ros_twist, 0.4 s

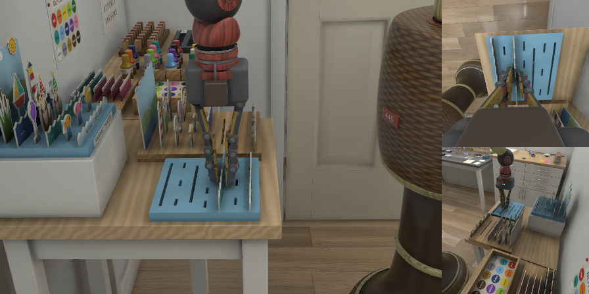R 613 176 841, -1 0 -100, 95 -32 -1, 13. Camera 808 943 1261, -22 -87 -43, -96 26 -4

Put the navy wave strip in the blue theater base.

twist: {linear: {x: -0.008, y: -0.040, z: 0.115}, angular: {x: 0.00, y: 0.00, z: 0.00}}
gripper: {position: 0.013}
